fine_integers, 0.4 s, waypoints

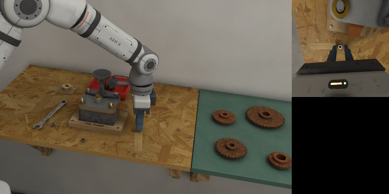R 489 -343 23, 0 0 -100, 91 41 0, 23. Camera -359 -632 685, 81 26 -53, 34 -94 6
48864,-34337,2336,-17084,-26314,14,2318

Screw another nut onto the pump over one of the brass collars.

48872,-34337,1414,-17097,-26331,17,2318
